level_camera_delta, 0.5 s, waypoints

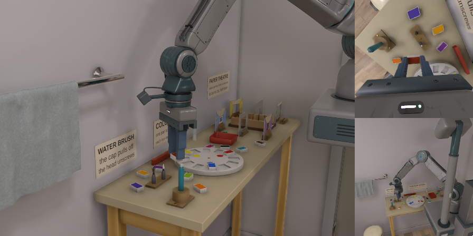R 1 317 897, -1 100 1, -47 -1 88, 30. Base. Camera 402, 0 25 97, 100 -1 0

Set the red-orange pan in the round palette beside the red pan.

R592502648499570500497 B500500500
